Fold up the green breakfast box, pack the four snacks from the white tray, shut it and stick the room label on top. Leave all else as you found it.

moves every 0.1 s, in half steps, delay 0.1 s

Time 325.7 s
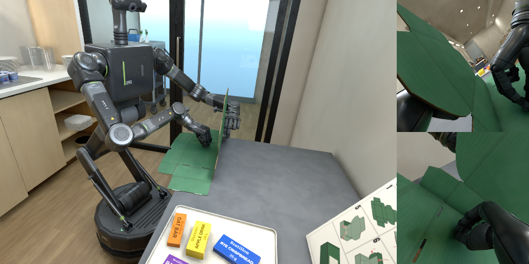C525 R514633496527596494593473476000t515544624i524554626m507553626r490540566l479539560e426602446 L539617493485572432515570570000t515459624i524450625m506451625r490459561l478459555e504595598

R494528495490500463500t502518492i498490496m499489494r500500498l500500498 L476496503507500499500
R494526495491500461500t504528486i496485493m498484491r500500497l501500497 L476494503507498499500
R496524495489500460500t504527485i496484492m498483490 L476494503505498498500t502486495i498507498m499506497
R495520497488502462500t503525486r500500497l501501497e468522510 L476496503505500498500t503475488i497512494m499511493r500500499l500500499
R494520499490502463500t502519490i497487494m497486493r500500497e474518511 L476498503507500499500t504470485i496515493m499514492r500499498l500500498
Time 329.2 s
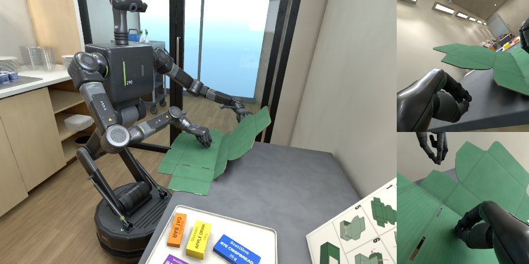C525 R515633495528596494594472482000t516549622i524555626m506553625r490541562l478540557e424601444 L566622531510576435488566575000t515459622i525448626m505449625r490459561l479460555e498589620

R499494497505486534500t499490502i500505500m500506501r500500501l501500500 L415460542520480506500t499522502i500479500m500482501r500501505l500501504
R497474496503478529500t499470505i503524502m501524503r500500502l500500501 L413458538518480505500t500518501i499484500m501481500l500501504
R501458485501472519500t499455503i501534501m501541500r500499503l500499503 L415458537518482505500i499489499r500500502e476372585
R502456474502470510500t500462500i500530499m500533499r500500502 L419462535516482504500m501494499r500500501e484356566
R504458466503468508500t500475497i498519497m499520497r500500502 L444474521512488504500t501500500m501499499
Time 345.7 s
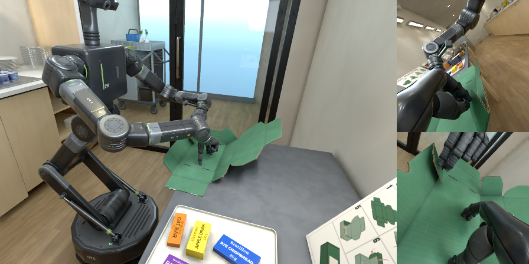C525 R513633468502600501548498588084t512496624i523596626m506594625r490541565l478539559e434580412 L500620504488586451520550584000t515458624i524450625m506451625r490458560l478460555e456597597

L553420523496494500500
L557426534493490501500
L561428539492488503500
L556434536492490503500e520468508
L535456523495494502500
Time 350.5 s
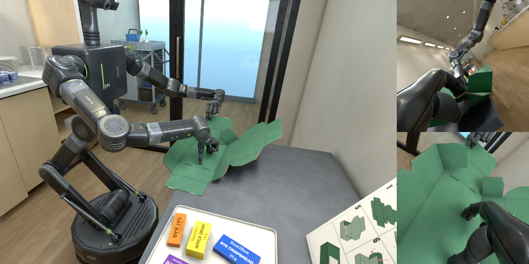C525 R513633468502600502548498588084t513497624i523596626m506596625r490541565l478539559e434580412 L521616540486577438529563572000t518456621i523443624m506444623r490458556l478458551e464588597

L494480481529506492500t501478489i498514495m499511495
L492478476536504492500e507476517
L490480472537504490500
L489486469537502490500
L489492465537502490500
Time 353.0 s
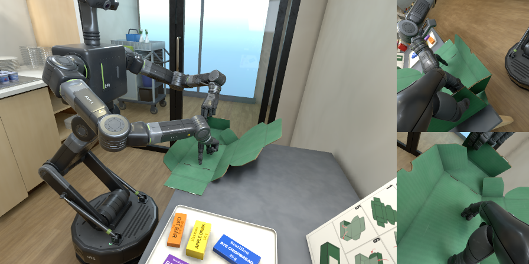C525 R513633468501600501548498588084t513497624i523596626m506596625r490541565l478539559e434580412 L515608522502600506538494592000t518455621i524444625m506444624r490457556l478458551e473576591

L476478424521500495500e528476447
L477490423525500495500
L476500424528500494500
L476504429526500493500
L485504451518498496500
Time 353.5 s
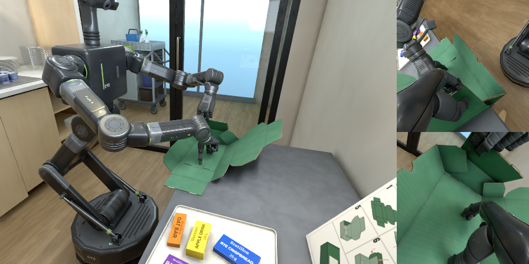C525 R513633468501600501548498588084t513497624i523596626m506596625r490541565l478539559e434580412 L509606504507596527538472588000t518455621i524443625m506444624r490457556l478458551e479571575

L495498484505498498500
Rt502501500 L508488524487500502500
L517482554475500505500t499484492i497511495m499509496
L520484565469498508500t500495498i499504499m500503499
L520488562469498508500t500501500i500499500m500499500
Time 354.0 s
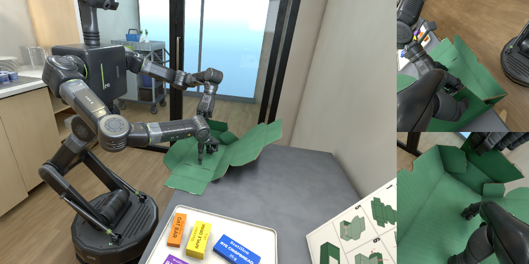C525 R513633468501600501548498588084t513497624i523596626m506596625r490541565l478539559e434580412 L511604510505598517538483591000t518456621i523443625m506443624r490457556l478458551e477573582

L516494556469500508500
L514498550469500508500
L513504549470500509500t500499500
R493508496 L513508549471500508500t500502500i500497500m500497500
R493470496t502498500i500503500m500502500 L512510547469500507500t499510501i500493500m500492500r500502504l501502502
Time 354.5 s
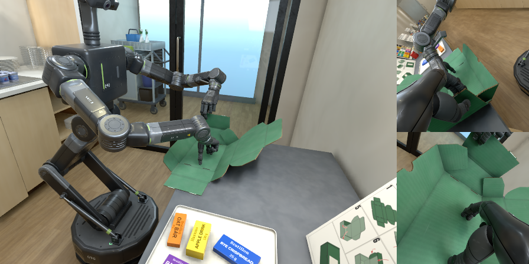C525 R513633468501600501548498588084t513497624i523596626m506596625r490541565l478539559e434580412 L515605522497599490538511592002t518458622i524441625m506441624r490457556l478458551e471578594

R492428498t502494500i500506500m500506500r500500501 L512504542471500508500t498509501i500496500m500496500l501502503
R487406502505510496500t501491499i500507499m500509500l501500501 L508472531479498505500t498512502i500493500m500493501l500502505
R478418507508520493500i500506499e479474458 L508444524489492503500t498514502i500490501m500490501r500500502l500501504
R471434508510528489500m500504500 L512450524488482505500t499517501i500485500m500485500r500500502
R468442510513532489500t500499500 L518478534482474509500t499519501i500483500m500483500l501500502
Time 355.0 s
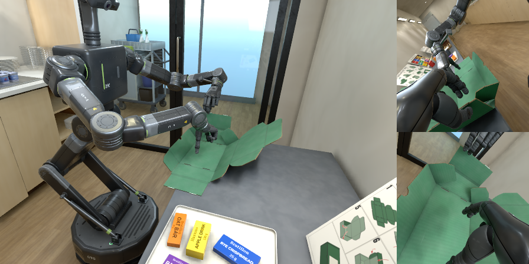C525 R509615469506600505558493581096t515488623i523606624m506606625r490541566l479539560e430574404 L518598530494596472532529590037t516478624i524426626m506426625r490459561l478461557e468578600

R465448511514534487500 L524498542478470511500t500519500i500483500m500482500r500500502e473510535
R467448512514534487500 L526502545478468509500t500519500i500483500m500482500l500500502
R466450514513534489500 L527512552477468506500t500515500i500483500m500483500r500500502l500500502
R466448514513536489500 L529526562476468503500t500512500r499500502
R467450512513536489500 L533536571477468501500
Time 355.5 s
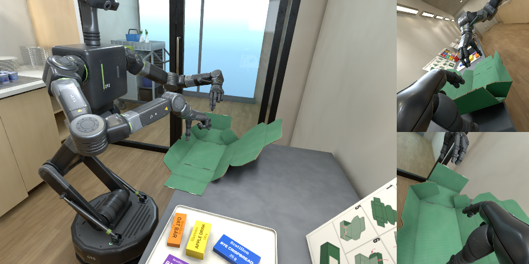C525 R502603473519598512576478561096t515488623i523606624m506606625r490541566l479539560e422574397 L525599541497588453507547588089t515504625i524399626m507401625r490459563l478461559e462581608

R469452511513532489500 L531538566480472499500r500500502
R478470507508520493500 L519524541488482498500t500501500
R490488502504508497500 L506508514r500501501
hold
hold
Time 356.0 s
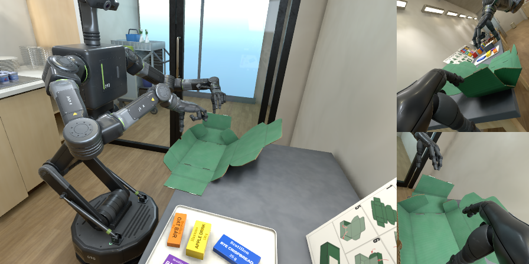C525 R498596475528595514584469544096t515488623i523606624m506606625r490541566l479539560e418577395 L531605551506582443492557581096t515509624i524398625m507398625r490460566l479461560e455586612

hold
hold
hold
L496496498
hold
L496496498
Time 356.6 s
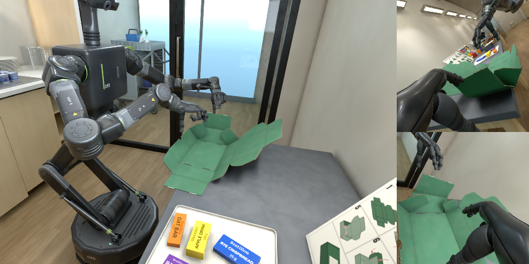C525 R498596475527595514584469544096t515488623i523606624m506606625r490541566l479539560e418577395 L531605551506582443492557582096t515509624i524398625m507398625r490460566l479461560e455586612

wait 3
Rr499500503l500500501
Ri499500500m499500500r499501525l501498514
Ri498500500m498500500r496526550l499509537
Ri498500500r496552550l493541546
Rr498562526l492564526
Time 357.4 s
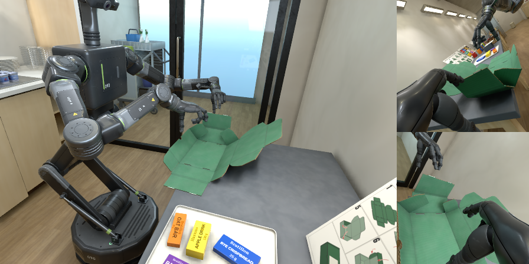C525 R498596475527595514584469544096t515488623i522606624m505606625r487565618l477550600e418577395 L531605551506582443492557582096t515509624i524398625m507398625r490460566l479461560e455586612

Rl492553503
Rr501518497l499526492
Rl501508496
B501503497
B503510489
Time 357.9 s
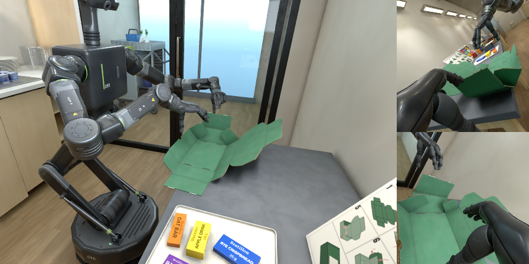C525 R498596474527595514584469544096t515488623i521606624m504606625r487606621l472603603e418577396 L531605551506582443493557582096t515509624i524398625m507398625r490460566l479461560e455586612

B506521477
B510533465
B513543455
B516551446
B519556439
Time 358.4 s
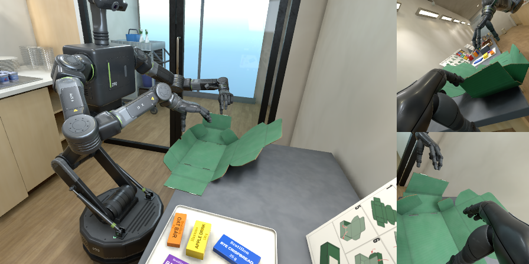C525 R502596476529595510589469533096t515488623i521606624m504606625r487606621l472604602e413577408 L544605547498582443503557582096t515509624i524398625m507398625r490460566l479461560e478586617

B521560435
B521560435
B520559436
B519556439
B516551445
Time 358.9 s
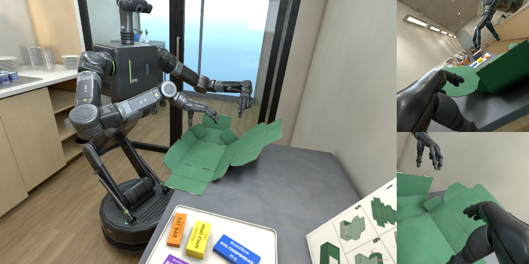C525 R510596476530595503595469511096t515488623i521606624m504606625r487606621l472604602e407577430 L568605535485582445522557579096t515509624i524398625m507398625r490460566l479461560e519586619

L495496497500500500500 B514544453
B510534464
B507523475
B503511487
hold
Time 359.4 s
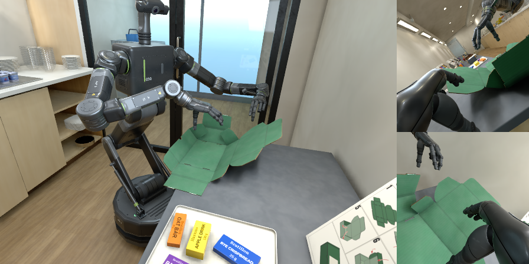C525 R514596475531595500595469500096t515488623i521606624m504606625r487606621l472604602e405577441 L578605527478582447531557576096t515509624i524398625m507398625r490460566l479461560e538586617

hold
hold
hold
hold
hold
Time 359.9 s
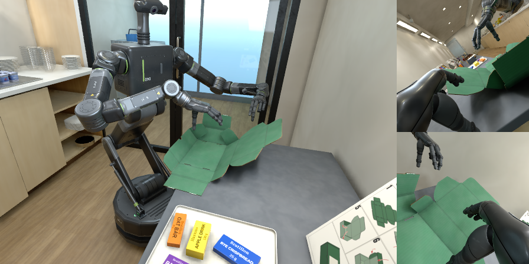C525 R513596475531595500595469500096t515488623i521606624m504606625r487606621l472604602e406577442 L578605527478582447531557576096t515509624i524398625m507398625r490460566l479461560e539586616

hold
hold
R459498519501490494500 L494506499507498513500t500502499i500498499m500498500
R422498538502480488500t500502501i500498501m500498500r500498500l500499501 L491514500515496528500
R402500546502476483500t500505501i500497501 L488518498519496537500
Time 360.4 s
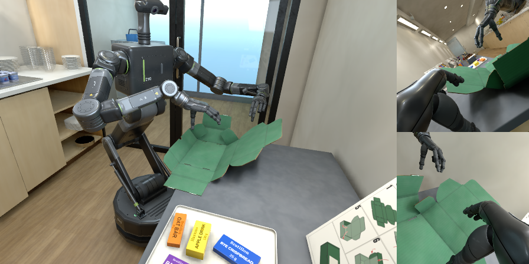C525 R506596479534594502594466506096t515488623i521605624m504606625r487606621l472604602e398577441 L577607527471582451525556579096t515510623i524399626m507396625r490460566l479461560e539586615

R412500544503478481500t500501500i500498500 L486518497520494535500
R440506541507484474500 L488520498518494534500i500496499
R467512537509490469500t500499500i500501500 L489522499517494536500
R482516535511494465500 L491520500517496536500
R482516534511494465500 L489520499520496535500
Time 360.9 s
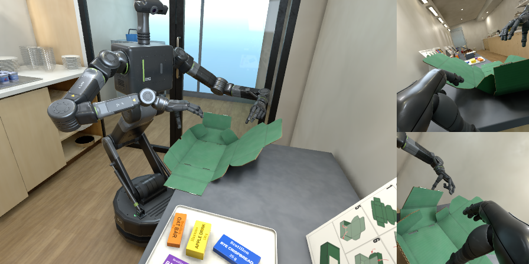C525 R493598489555583512581444515096t515490624i521604625m504604625r487604621l472603603e377582447 L573612527447576462504547588096t515511623i524396625m507396625r490460566l479461560e540586610

R482516534511494465500 L488520498518496534500
R482516534510494464500 L488522501518494534500
R483516536510496464500 L488522501518494534500
R484518535511496465500 L489522499520494535500
R484518535511494465500 L489522499518496534500
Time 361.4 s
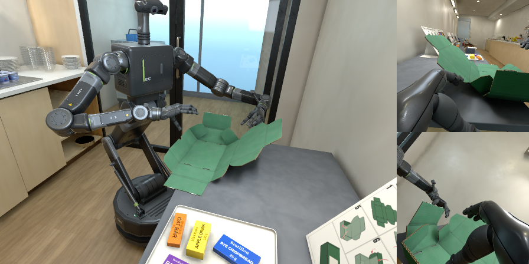C525 R490601499577560522559420512096t515490624i521604625m504604625r487604621l472603603e365596462 L570617528427562471487530595096t515511623i524396625m507396625r490460566l479461560e540587605

R486520531509496469500 L489522499517496536500
R496528534507498479500 L487524500517496536500
R507538535 L487522495517496532500
R514544534 L486518475512496520500
R515542532 L486514450
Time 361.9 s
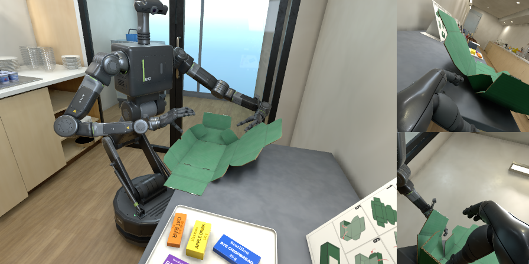C525 R491609508585546526545411509096t515490624i521604625m504604625r487604621l472603603e364606476 L566623526413543476478511597096t515511623i524396625m507396625r490460566l479461560e540588598

R518530525 L486512436
R520516517 L485510434
R514506507 L482508434
L480504435
L477500436500500500500
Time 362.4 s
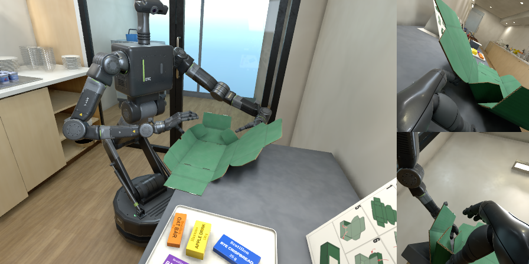C525 R495614512585546526545411509096t515490624i521604625m504604625r487604621l472603603e368610479 L562625510413542476478510597096t515511623i524396625m507396625r490460566l479461560e538588585

L478498439
L486498461
hold
hold
hold
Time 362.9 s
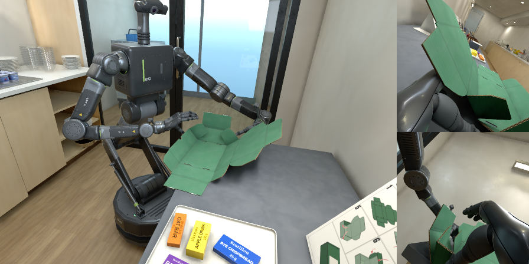C525 R494614512585546526546411509096t515490624i521604625m504604625r487604621l472603603e368610479 L559625501413542476478510597096t515511623i524396625m507396625r490460566l479461560e537587578

hold
hold
L502500501
hold
hold
hold
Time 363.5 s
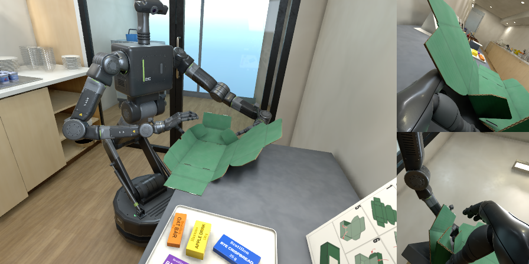C525 R494613512585546526546411509096t515490624i521604625m504604625r487604621l472603603e368610479 L560626501413542476478510597096t515511623i524396625m507396625r490460566l479461560e537587578

L495496502498500495500e503504520
R500498500t500499500i500501500m500501500r500501500l500501500 L492494503496498491500e500514538
R512490495499500502500 L486494509492496489500
R525484491500500504500t500498499i500502499m500502500r500502500l500501499 L478494511487490491500
R534478486 L472496515484486496500
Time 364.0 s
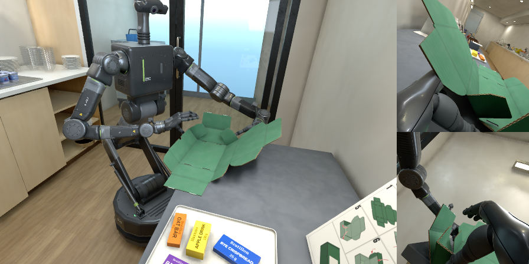C525 R495613511584547526546412509096t515489623i521604625m504605625r487605621l472603603e369610478 L558625502415546473477514596096t515511623i524396625m507396625r490460566l479461560e537590584

R537480485500498500500 L470498518484482501500t500499501i500501500m500501500
R539480482500492496500 L471498517487484500500
R538482479501486494500t499502501i500503499 L472498515492488498500t500497501i500503501m500502500
R533488481502484492500 L480496508497494496500i500504501
R526492484503484490500t499503501m500499500r501499500l499502499 L489498503501500494500t500497501i500505501m500503500
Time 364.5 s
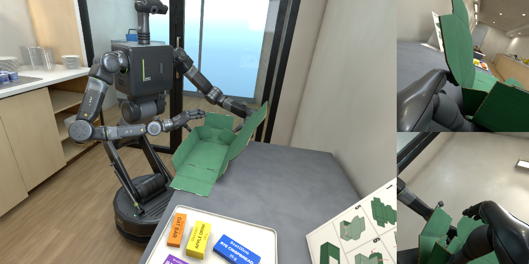C525 R506608507583546532544411512096t516487623i521602625m504606625r487607621l473601604e382606466 L551625506421545457465526590096t515509624i523396625m507398625r490460566l479461560e530600604

R519494490504484488500t498503501 L494496499505506491500t500496501i500503501m500502500
R516494490501482489500t499502501i500501500m499500500r500498500 L494496499506508489500t500491501i500504501m500504500r500500498l500500498
R514496491503482490500m500499500r500499500 L494494499507506486500t500492501
R511498492503482490500t499502501 L494496499508506484500r500500497l501499498
R510500494503482490500t498505501i500498500 L492496498508508484500t500497500i500505500m500502500
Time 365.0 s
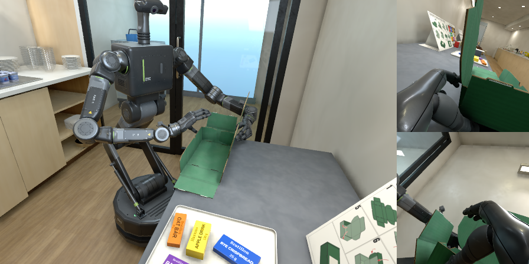C525 R510607504581537545534407515096t517487623i521604625m504605625r488605621l472602603e391602459 L550624506425554462471525592084t515499626i523399626m506402625r490460564l478461558e532598605

R510498494503482490500t498503501i500499500m500499500r500499500 L493496496510508485500m500502500e517482502
R510498494502482492500i500501500m500499500 L493496496509508487500t500497500i500505500m500502500l500500499
R507498495502484492500t497503501 L493496496509506491500t500497500i500505501m500503500
R506498497501490494500t495504501 L491496495510502507500
Rt493506501 L491496495510496523500r500499500
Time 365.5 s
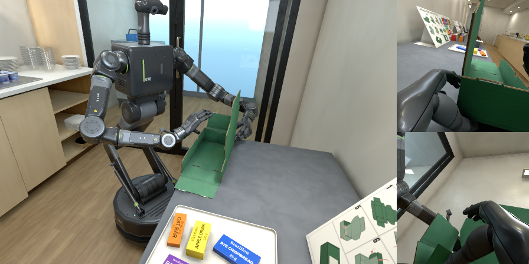C525 R512607503576531558525405517096t520486623i521604625m504604625r488604621l472602603e398599456 L550624505429564470478520595077t515496626i522401625m506405625r490460562l479460556e535594604

R502496501499498497500t491507502 L490498497508490533500
Rt491508502 L488496496505486534500
Rt490508502 L488496496503482533500t502499500
L489496494501480532500t503499500
Rt491507501 L488498496502478530500
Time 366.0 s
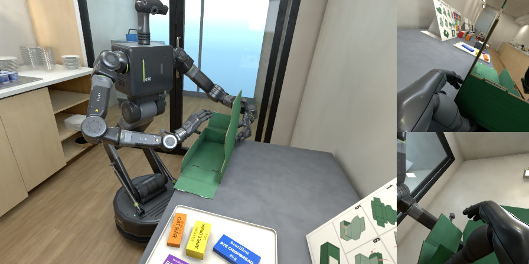C525 R512607503575531559525405518096t517488623i521604625m504604625r488604621l472602603e399599456 L549623504419547465465508593077t513496625i522400625m506406625r490459562l479460556e533596605

Rt493507501 L487498495501474528500
L485496494501470525500
L485496494501470521500t504499501
L488496496500480513500t504497500i499506500m500503500
Rt496505501
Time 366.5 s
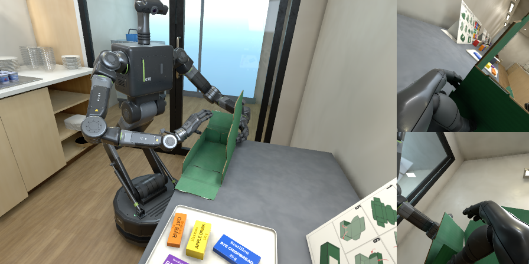C525 R512607503575531559525405518096t513491624i521604625m504604625r488604621l472602603e399598456 L547622502422528445441496581076t514495625i523402626m506405625r490459562l479460556e528601613

Rt497504501
hold
Rt498503500
L496498498500498500500
Rt498502500 L498498499
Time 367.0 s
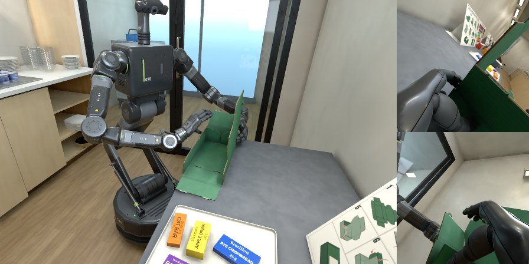C525 R512606503575531559525405518096t513492624i521604625m504604625r488604621l472602603e399598456 L547621502422527443440496580075t514495625i523403625m506406625r490459562l479460556e527601614

Rt498502500 L500498500500496500500t504494500i500506501m500505500e503494506
Rt499501500 L501498498500496500500
L501498498500496500500
Lt503494500m500504500
Rt499500500 Li499505500m500504500
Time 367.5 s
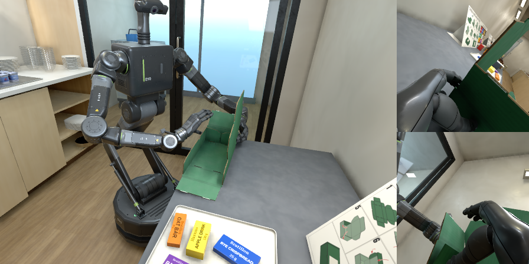C525 R512606503575530559524405518096t514492624i521604625m504604625r488604621l472602603e399599456 L547622502424527441438496578073t516494625i523405625m507408625r490459562l479460556e528601614

Rt499500500 Lt502493500m500505500
Rt500500499 Lt502495500i500503500m500503500
Lt501499500i500500501m500501500
Rt500501500 L500496500502498501500t500501500i500499500m500499500
Rt500504501 L501496498502496501500
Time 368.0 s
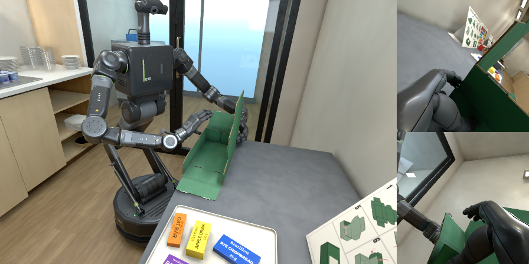C525 R512607503575530559524405518096t515491623i521604625m504604625r488604621l472602603e399599456 L548622502424527441438496578072t516494625i523406625m507408625r490459562l479460556e528601614

L501498498500496500500
hold
Rt499503501
Lm500501500
Li501501501
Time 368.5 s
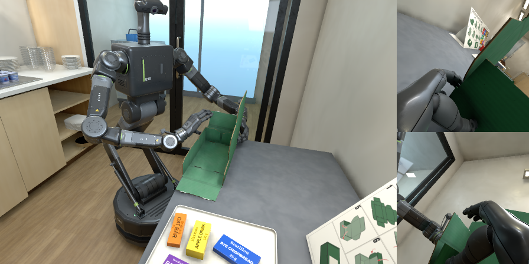C525 R512607503575530559524405518096t516493624i521604625m504604625r488604621l472602603e399599456 L548622501425527439436496577074t515495624i523405625m507407625r490459562l479460556e528601615

Rt498501500r500501500 Lt500499500i501503501r500501504l500501503
R498500499503500495500t498499499i500502499m500502500r500503500l500502499 L496498500500502500500t500493500i501506501m499504500r500501503l500500502
R495500497505502491500 L493500501500504500500r500500501l501500500
R495500497507502490500 L493502501500506500500r500499498
R495498497507502490500i500503499 L493502501t501494500i500506500m500504500
R498500499 L491502500501496498500m500504500r500500498l500500499
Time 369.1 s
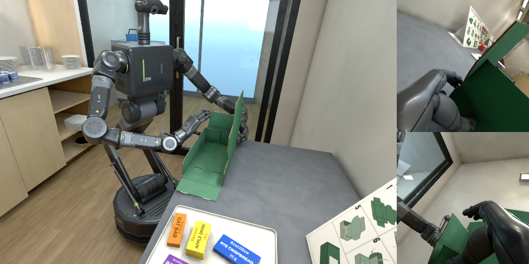C525 R512607503577525559521403515096t516491623i521602625m504606625r488607621l472604602e398601458 L548622501424527441438496578068t514491624i523406626m506409625r490459564l479461558e528601614

Rt497502500 L490502497503488499500t501496500
R499500502 L490500497503484499500
L491498495503484499500
Rt497502500 L491500495504484497500t501494500i500506501m500505500
R500498500t497502500 L494500495504484497500i500506500
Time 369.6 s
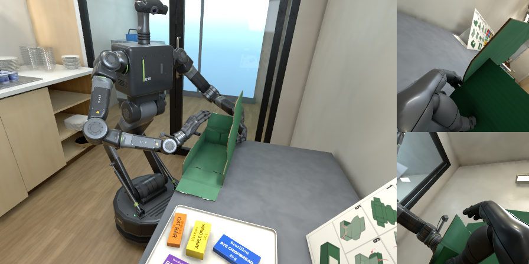C525 R511607503577523559518403513096t516491623i521604625m504606625r488607621l472604602e398602459 L546623500431529434430495571064t515489624i523409625m506411625r490460562l479461557e527600619

L495500497501490498500
hold
Lt500495499i500505500m500504499
Rt497502500
Ll500499499
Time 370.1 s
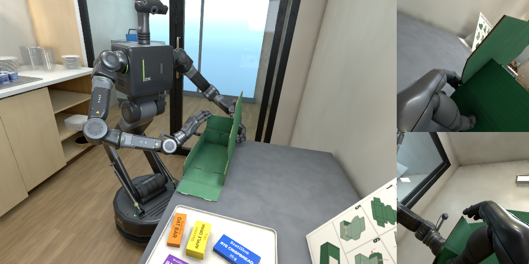C525 R511607503577523559518403513096t516491623i521604625m504606625r488607621l472604602e398602459 L546623500435531430426495567060t515487624i524411625m506413625r490460562l479461557e527600620

Lm500503500r500499499
Lt501496500r500499498l500499499
Lr500499497l500500498
Lt501497500i500504500
Lt501499500i500503500m500502500
Li500502500m500501500
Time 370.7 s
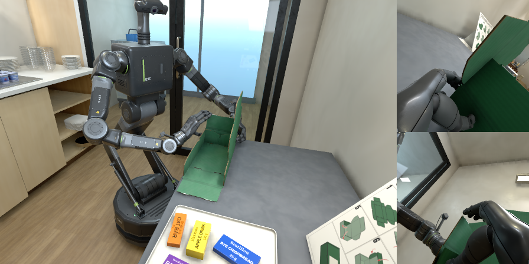C525 R512607503577523559518403513096t515491622i521604625m504606625r488607621l472604602e398602459 L546623500435531430426495567059t515487624i524412625m506413625r490458560l479460554e527600620

Lt501500500r500500501l501500501
Lt501501500r500501502
Li500501500r500501502l501500502
Lt500502500m500501500r500501502
Lt500501500r500500502l500501502
Li500502500
Lt501498500i500503500m500502500
Lt501497500r500500499l500499499
Lr500499498l500499498
hold
Lr500500498
hold
Lt501498500
Lr499500500
Lt501499500m500501500
Lr500500501
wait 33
Rt498501501
